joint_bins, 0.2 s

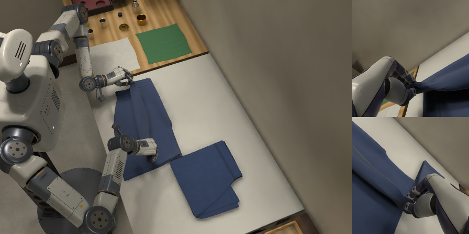R joints 61 32 -91 117 -154 67 -115, 458 -6 95, 3 1 -100, 87 49 3, 0, tips 15 37 125, 21 51 126, 4 51 126, -13 47 122, -28 49 109. L joints 15 77 -90 128 -51 -96 130, 338 406 79, 58 33 -75, -65 -36 -66, 0, tips 15 -32 123, 21 -49 125, 3 -46 125, -12 -47 122, -28 -49 110. Torso joints 759. Base. Camera 635 -788 1559, -4 56 -83, 100 5 -1

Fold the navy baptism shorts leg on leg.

122 132 124 130 121 123 130 0 128 128 128 128 128 128 128 128 128 128 128 128 128 128 128 123 121 125 122 119 120 131 0 128 128 128 128 128 128 128 128 128 128 128 128 128 128 128 128 128 128 128
